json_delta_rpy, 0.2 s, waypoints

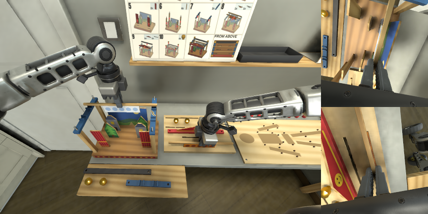R 364 -227 64, 0 0 -100, -99 14 0, 7. L 485 110 239, 0 0 -100, 99 -14 0, 7. Base. Head -7 47. Camera 119 -10 592, 68 -8 -73, -12 -99 0

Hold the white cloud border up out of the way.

{"right": {"position": {"x": 0.0, "y": 0.0, "z": -5.0}, "grip": 0.00}, "left": {"position": {"x": -0.1, "y": 0.1, "z": 0.1}, "grip": 0.00}, "base": {"forward": -0.1, "left": 0.0, "turn_left": 0.0}}
